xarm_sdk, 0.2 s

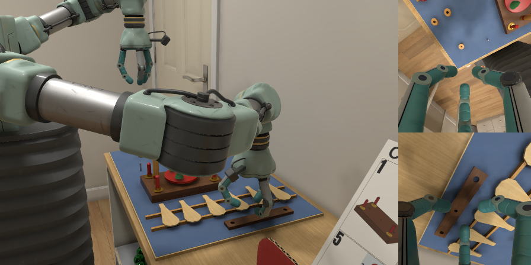R 546 -246 40, -1 0 -100, 0 100 0, 45, tips 0 -31 133, 26 15 133, -26 15 133. L 406 195 267, 0 0 -100, 0 -100 0, 28, tips 0 22 146, 19 -11 147, -19 -11 147. Base. Camera 179 -814 447, 37 87 -32, 92 -39 0
right.set_servo_cartesian([545.7, -246.0, 39.9, -179.9, -0.3, 179.9])
right.set_gripper_position(272)
right.move_thumb(0.0, -31.1, 132.6)
right.move_index(26.4, 15.2, 132.8)
right.move_middle(-26.4, 15.2, 132.8)
left.set_servo_cartesian([405.8, 195.0, 267.2, 179.9, -0.2, 0.0])
left.set_gripper_position(169)
left.move_thumb(0.0, 22.0, 146.1)
left.move_index(19.2, -11.0, 146.8)
left.move_middle(-19.4, -11.0, 146.7)
base.move(0.0, 0.0, 0.0)

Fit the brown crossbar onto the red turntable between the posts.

right.set_servo_cartesian([546.6, -245.2, 33.6, -180.0, -0.1, 179.9])
right.set_gripper_position(275)
right.move_thumb(0.0, -31.2, 132.5)
right.move_index(26.8, 15.4, 133.0)
right.move_middle(-26.8, 15.5, 133.0)
left.set_servo_cartesian([405.7, 194.7, 267.3, 180.0, -0.2, 0.0])
left.set_gripper_position(170)
left.move_thumb(0.0, 21.3, 146.1)
left.move_index(19.2, -11.1, 146.7)
left.move_middle(-19.4, -11.1, 146.6)
base.move(0.0, -0.2, 0.0)
